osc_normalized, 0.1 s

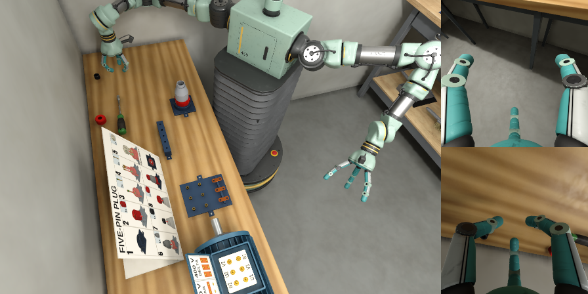R 410 -518 109, -1 0 -100, 76 65 0, 45, tips 0 -31 147, 26 15 147, -27 15 146. L 296 574 69, 76 3 -65, 24 -94 24, 142, tips 0 82 147, 71 -41 147, -71 -41 147. Base. Camera 965 411 992, -47 -28 -84, -59 80 6

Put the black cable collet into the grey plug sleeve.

[0.044, -0.108, -0.045, 0.001, -0.009, 0.114, 0.35, 0.000, 0.000, 0.000, 0.000, 0.000, 0.000, 0.000, 0.000, 0.000, 0.000, 0.000, 0.000, 0.000, 0.000, 0.000, -1.00, 0.000, 0.000, 0.000, 0.000, 0.000, 0.000, 0.000, 0.000, 0.000, 0.000, 0.000, 0.000]
